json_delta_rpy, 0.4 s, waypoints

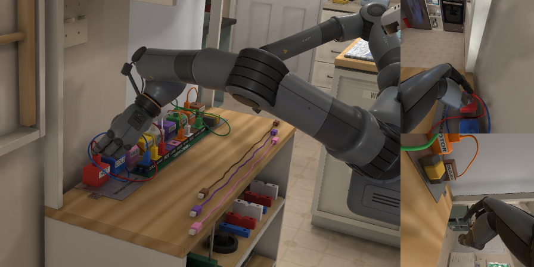R 557 -360 79, 8 -77 -64, 96 -11 25, 18, tips 17 22 123, 26 70 125, 6 44 75, -13 40 67. L 661 309 85, 64 4 -77, 30 -93 20, 0, tips 17 -37 123, 24 -52 123, 6 -45 66, -13 -42 59. Base. Camera -56 1365 607, 38 -86 -34, -90 -43 8

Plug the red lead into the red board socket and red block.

{"right": {"position": {"x": 0.5, "y": 0.0, "z": -0.6}, "grip": 0.18, "thumb": {"thumb_x": 0.1, "thumb_y": 0.1, "thumb_z": 0.0}, "index": {"index_x": 0.2, "index_y": 0.3, "index_z": -0.1}, "middle": {"middle_x": 0.0, "middle_y": 0.0, "middle_z": -0.4}, "ring": {"ring_x": 0.0, "ring_y": 0.0, "ring_z": -0.5}}, "left": {"position": {"x": -1.0, "y": -1.0, "z": -14.1}, "rotation": {"roll": 0.0, "pitch": 0.3, "yaw": -0.1}, "thumb": {"thumb_x": 0.5, "thumb_y": -4.3, "thumb_z": -0.9}, "index": {"index_x": 0.0, "index_y": 1.5, "index_z": 0.0}, "middle": {"middle_x": 0.0, "middle_y": 0.0, "middle_z": 0.4}, "ring": {"ring_x": 0.1, "ring_y": 0.0, "ring_z": -0.1}}}
